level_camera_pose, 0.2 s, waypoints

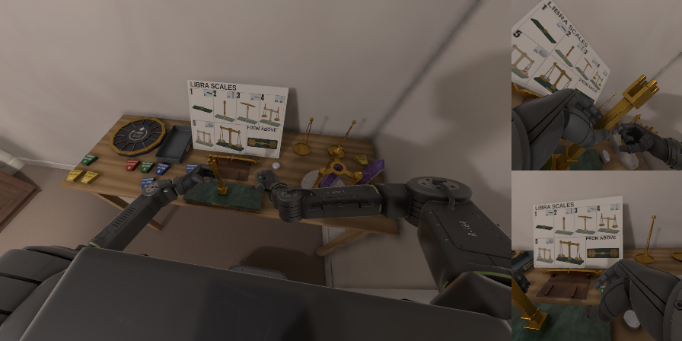R -1 525 310, -66 71 24, 35 0 94, 20, tips 12 17 105, 13 62 105, 6 37 63, -8 34 56, -18 33 50. L -132 498 317, 99 2 -17, -17 3 -99, 11, tips 13 -25 104, 19 -48 105, 4 -48 105, -11 -48 102, -23 -45 91. Base. Head 8 56. Camera 638, 0 83 56, 100 0 0
R500631327434571524535500594020t500500500i500500500m500500500r500500500l500500500 L467624329599502483483503401011t500500500i500500500m500500500r500500500l500500500 B500500500 E500500

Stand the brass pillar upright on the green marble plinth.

Rr499500500l500500499 L467624329599502483483503401000t503479493i498511495m500506498r501504498 E499500
